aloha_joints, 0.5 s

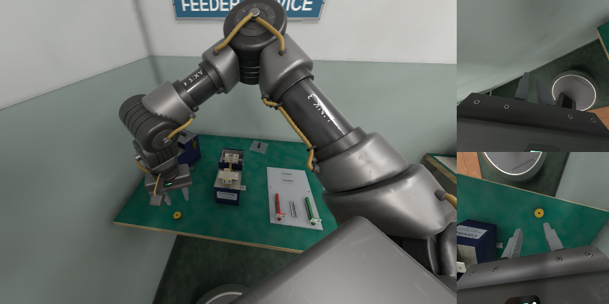R joints 120 -1 -114 110 -57 20 -152, 431 -10 98, 0 0 -100, 14 99 0, 43. L joints 164 13 -116 137 -74 58 18, 300 250 322, 0 52 -85, 21 -83 -51, 16. Torso joints 622. Base. Head -26 42. Camera 125 -37 526, 67 -33 -66, -44 -90 0
[2.862, 0.221, -2.029, 2.385, -1.299, 1.004, 0.306, 0.15, 2.096, -0.013, -1.989, 1.919, -1.002, 0.354, -2.645, 0.39, 0.622, 0.000, 0.000, 0.000, -0.460, 0.726]

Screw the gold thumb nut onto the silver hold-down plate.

[2.862, 0.221, -2.030, 2.384, -1.300, 1.004, 0.305, 0.15, 2.013, -0.096, -2.043, 1.882, -0.955, 0.264, -2.674, 0.39, 0.622, 0.000, 0.000, 0.000, -0.457, 0.726]
